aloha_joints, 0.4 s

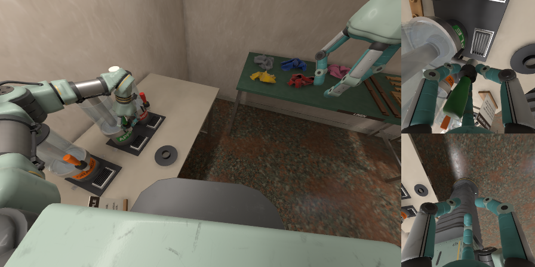R joints 126 50 -87 109 -112 142 -25, 383 -252 1352, 0 0 -100, -82 -58 0, 32, tips 0 -24 147, 21 12 146, -21 12 146. L joints 86 52 -100 88 -139 113 -65, 496 423 1007, -13 30 -95, 40 -86 -33, 33, tips 0 25 147, 21 -12 147, -21 -12 147. Torso joints 501. Base. Camera 99 8 1527, 58 6 -81, 10 -100 0
[1.493, 0.909, -1.751, 1.529, -2.423, 1.974, -1.141, 0.23, 0.000, 0.025, 0.147, 0.021, -0.012, 0.147, -0.021, -0.012, 0.147, 2.195, 0.866, -1.510, 1.898, -1.961, 2.479, -0.436, 0.23, 0.000, -0.024, 0.147, 0.021, 0.012, 0.146, -0.021, 0.012, 0.146, 0.501, 0.000, 0.000, 0.000]

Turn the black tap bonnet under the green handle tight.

[1.507, 0.931, -1.775, 1.595, -2.440, 1.927, -1.238, 0.11, 0.000, 0.013, 0.142, 0.006, -0.003, 0.140, -0.007, -0.004, 0.140, 2.195, 0.866, -1.510, 1.900, -1.960, 2.480, -0.435, 0.22, 0.000, -0.024, 0.147, 0.021, 0.012, 0.147, -0.020, 0.013, 0.146, 0.501, 0.000, 0.000, 0.000]
